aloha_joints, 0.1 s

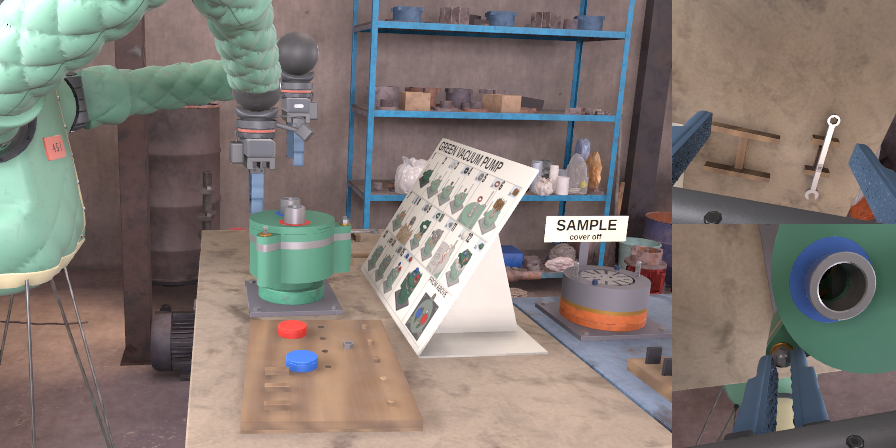R joints -54 138 60 137 105 -69 -104, 512 -121 147, 0 0 -100, 14 -99 0, 12. L joints 99 46 -84 126 -79 96 -96, 593 121 207, 0 0 -100, -6 100 0, 110. Torso joints 548. Camera 508 -1324 389, 12 97 -22, 99 -11 3
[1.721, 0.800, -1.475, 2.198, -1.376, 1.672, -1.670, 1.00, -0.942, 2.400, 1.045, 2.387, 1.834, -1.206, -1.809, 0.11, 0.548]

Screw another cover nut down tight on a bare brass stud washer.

[1.721, 0.800, -1.475, 2.197, -1.376, 1.672, -1.670, 1.00, -0.912, 2.421, 1.012, 2.385, 1.850, -1.176, -1.423, 0.07, 0.548]
